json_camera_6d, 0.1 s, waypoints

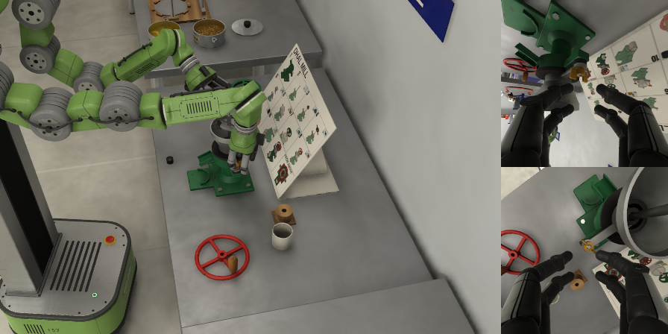R -21 -14 1583, -5 59 80, 34 -75 57, 34, tips 18 -25 147, 18 25 147, -18 25 147, -18 -25 146. L -80 -178 1726, 63 78 4, 64 -54 55, 33, tips 18 25 147, 18 -24 146, -18 -24 146, -18 24 146. Base. Camera 1290, 1 -70 -71
{"right": {"position": [-0.021, -0.014, 1.583], "rotation": [-0.940, -0.301, 0.158, 0.336, -0.746, 0.575], "gripper": 0.034, "thumb": [0.018, -0.025, 0.147], "index": [0.018, 0.025, 0.147], "middle": [-0.018, 0.025, 0.147], "ring": [-0.018, -0.025, 0.146]}, "left": {"position": [-0.080, -0.178, 1.726], "rotation": [-0.450, 0.316, 0.836, 0.638, -0.542, 0.548], "gripper": 0.033, "thumb": [0.018, 0.025, 0.147], "index": [0.018, -0.024, 0.146], "middle": [-0.018, -0.024, 0.146], "ring": [-0.018, 0.024, 0.146]}, "base": [0.000, 0.000, 0.000]}

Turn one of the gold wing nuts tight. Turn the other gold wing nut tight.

{"right": {"position": [-0.023, -0.007, 1.608], "rotation": [-0.918, -0.339, 0.205, 0.394, -0.731, 0.557], "gripper": 0.034, "thumb": [0.018, -0.024, 0.147], "index": [0.018, 0.025, 0.147], "middle": [-0.018, 0.025, 0.147], "ring": [-0.018, -0.025, 0.147]}, "left": {"position": [-0.077, -0.152, 1.734], "rotation": [-0.450, 0.316, 0.835, 0.637, -0.542, 0.548], "gripper": 0.033, "thumb": [0.018, 0.025, 0.147], "index": [0.018, -0.025, 0.147], "middle": [-0.018, -0.025, 0.147], "ring": [-0.018, 0.025, 0.147]}, "base": [0.000, 0.000, -0.001]}
